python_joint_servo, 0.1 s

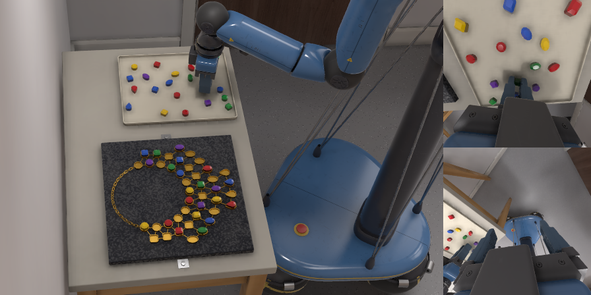R joints -27 28 86 0 -114 27, 532 11 142, 0 0 -100, 0 -100 0, 94. L joints 8 -3 106 0 -103 10, 412 262 22, 0 0 -100, 30 -95 0, 14. Torso joints 760. Base. Camera -69 1438 1387, 21 -58 -79, -90 -44 9
right.servo_j([-0.465, 0.481, 1.509, 0.000, -1.990, 0.465])
right.gripper.move(0.094)
left.servo_j([0.137, -0.053, 1.851, -0.004, -1.801, 0.168])
left.gripper.move(0.014)
torso.move(0.760)
base.move(0.000, 0.000, 0.000)

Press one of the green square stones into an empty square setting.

left.servo_j([0.139, -0.050, 1.881, -0.004, -1.833, 0.165])
left.gripper.move(0.000)
